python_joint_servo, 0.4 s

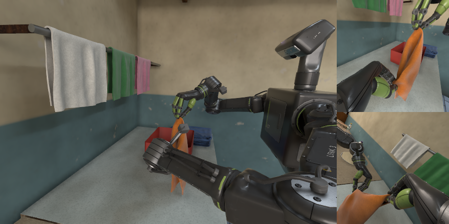R joints 75 30 -57 123 48 -74 45, 466 20 325, 33 27 -91, 70 58 42, 0, tips 17 37 125, 22 52 126, 3 47 125, -13 47 121, -28 49 109. L joints 69 60 -77 97 127 -47 -11, 465 150 171, -34 -57 -75, -79 61 -10, 2, tips 14 -38 124, 17 -57 125, 5 -51 126, -12 -48 121, -28 -49 109. Torso joints 464. Base. Camera 347 701 487, 23 -95 -21, -97 -24 4
right.servo_j([1.305, 0.522, -0.988, 2.148, 0.831, -1.290, 0.777])
right.gripper.move(0.000)
right.move_thumb(0.017, 0.037, 0.125)
right.move_index(0.022, 0.052, 0.126)
right.move_middle(0.003, 0.047, 0.125)
right.move_ring(-0.013, 0.047, 0.121)
right.move_little(-0.028, 0.049, 0.109)
left.servo_j([1.209, 1.051, -1.348, 1.687, 2.219, -0.822, -0.191])
left.gripper.move(0.002)
left.move_thumb(0.014, -0.038, 0.124)
left.move_index(0.017, -0.057, 0.125)
left.move_middle(0.005, -0.051, 0.126)
left.move_ring(-0.012, -0.048, 0.121)
left.move_little(-0.028, -0.049, 0.109)
torso.move(0.464)
base.move(0.000, 0.000, 0.000)

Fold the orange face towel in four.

right.servo_j([1.307, 0.479, -1.025, 2.185, 0.687, -1.435, 0.939])
right.move_thumb(0.020, 0.074, 0.105)
right.move_index(0.019, 0.029, 0.115)
right.move_middle(0.005, 0.036, 0.119)
left.servo_j([1.275, 1.182, -1.368, 1.854, 2.042, -0.684, -0.009])
left.gripper.move(0.000)
left.move_thumb(0.020, -0.072, 0.106)
left.move_index(0.020, -0.037, 0.116)
left.move_middle(0.005, -0.041, 0.120)
